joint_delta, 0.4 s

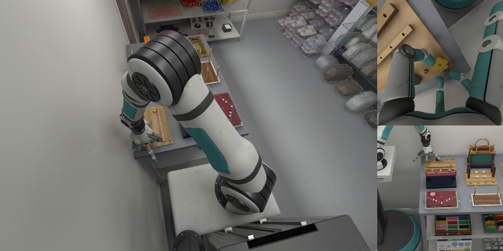R joints -43 36 116 0 27 -48, 397 317 30, 0 0 -100, -2 100 0, 40, tips 0 -28 133, 112 -36 130, 16 22 132, -17 23 132, -112 -37 130. Torso joints 755. Base. Head -12 60. Camera 7 175 824, 49 -10 -87, -21 -98 0

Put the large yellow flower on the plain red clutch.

R500518495500485500501t500500500i501500499m500500500r500500500l500500500 B500500500
